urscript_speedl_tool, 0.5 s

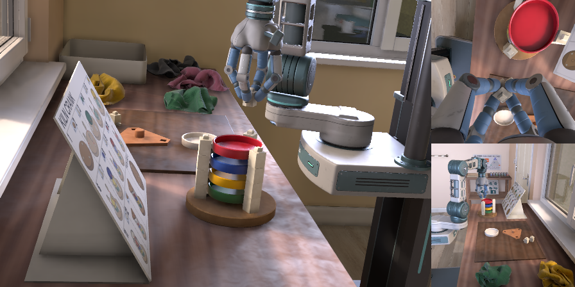R 103 287 1269, 0 100 1, -90 0 43, 18, tips 0 -19 157, 18 0 157, 0 18 158, -20 0 157. Camera 509, 3 31 95, 100 -9 0

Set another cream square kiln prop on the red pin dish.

speedl(in_tool([0.093, -0.052, 0.002, 0.00, 0.00, 0.00]), a=5)
rq_move(249)
set_thumb([0.000, 0.000, 0.000])
set_index([0.000, 0.000, 0.000])
set_middle([0.000, 0.000, 0.000])
set_ring([0.000, 0.000, 0.000])
